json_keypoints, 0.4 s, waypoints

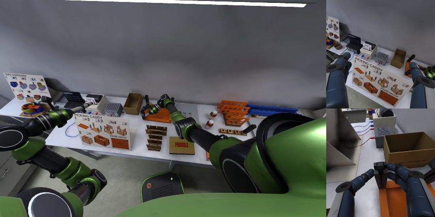R 664 23 133, 37 76 -53, 91 -41 4, 24, tips 0 -21 144, 12 21 146, -12 20 146. L 525 333 488, 84 0 -54, 0 -100 0, 126, tips 0 75 145, 12 -74 147, -12 -74 147. Base. Camera 106 -17 921, 57 -14 -81, -24 -97 0
{"right": {"points": [620.0, -68.5, 196.5, 644.3, 32.2, 132.0, 684.5, 14.0, 133.7], "thumb": [0.0, -20.8, 144.2], "index": [11.5, 20.6, 146.5], "middle": [-11.5, 20.4, 146.2]}, "left": {"points": [423.8, 333.5, 552.6, 524.9, 260.3, 488.2, 525.3, 406.4, 488.4], "thumb": [0.0, 75.2, 145.4], "index": [11.5, -74.1, 146.5], "middle": [-11.5, -74.1, 146.5]}, "base": [0.0, 0.0, 0.000]}

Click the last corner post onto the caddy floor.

{"right": {"points": [619.4, -69.1, 240.2, 633.6, 36.1, 175.3, 693.7, 8.8, 177.8], "thumb": [0.0, -32.3, 145.3], "index": [11.5, 31.4, 146.5], "middle": [-11.5, 31.2, 146.3]}, "left": {"points": [423.2, 333.6, 552.6, 524.4, 260.4, 488.2, 524.8, 406.5, 488.5]}}
